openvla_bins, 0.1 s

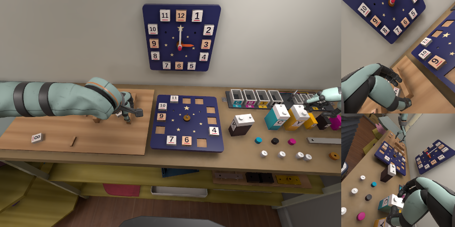R 434 0 485, 1 61 80, -89 -35 28, 13, tips 14 22 91, 15 57 91, 5 37 62. L -139 -2 544, 1 61 80, 2 79 -61, 38, tips 12 -14 105, 18 -64 106, 3 -65 106. Base. Head 3 44. Camera 541, -1 -61 -79

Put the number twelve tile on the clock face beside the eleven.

128 128 128 128 128 128 40 128 128 128 128 128 128 128 128 128 111 121 134 128 127 126 121 128 128 128 128 128 128 128 128 128 128 128 128 128 128
